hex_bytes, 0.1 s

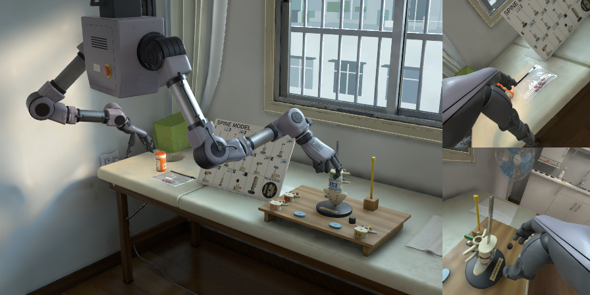R 359 644 1731, 20 95 23, 74 0 -67, 58, tips 15 10 125, 24 83 126, 5 83 125, -11 40 66, -27 38 59. L -369 721 2219, 0 100 0, -80 0 -61, 96, tips 15 12 123, 26 -105 124, 5 -106 125, -16 -106 122, -40 -102 103. Base. Camera 866, 0 30 95, 100 1 0

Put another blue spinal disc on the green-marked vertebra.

8008008008008008006237FE7BF80D80884F80D8007737CD800800800800800800800800800800800800000800800800800800800800800800800800800800800800800800800
